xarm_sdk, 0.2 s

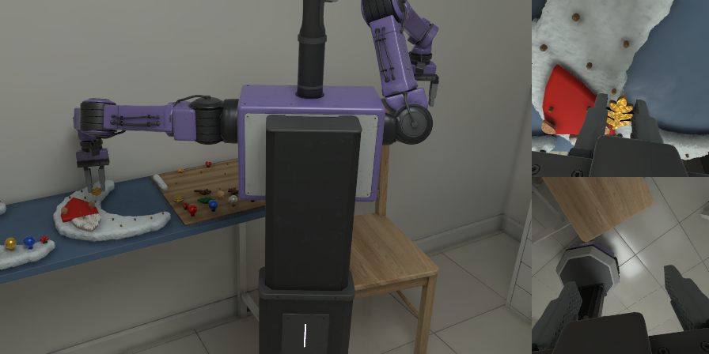R 451 -348 344, 0 0 -100, 0 -100 0, 94. L 349 647 76, -26 -7 -96, 23 -97 0, 29. Base. Camera -1256 80 927, 89 2 -45, 2 -100 1
right.set_servo_cartesian([450.5, -348.2, 343.8, 180.0, -0.1, 0.0])
right.set_gripper_position(850)
left.set_servo_cartesian([348.8, 647.0, 76.3, 179.7, 15.4, 13.4])
left.set_gripper_position(264)
base.move(0.0, 0.0, 0.0)

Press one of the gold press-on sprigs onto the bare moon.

right.set_servo_cartesian([450.9, -348.6, 343.5, 180.0, -0.1, 0.0])
left.set_servo_cartesian([346.7, 654.0, 74.0, 180.1, 15.3, 13.5])
left.set_gripper_position(0)
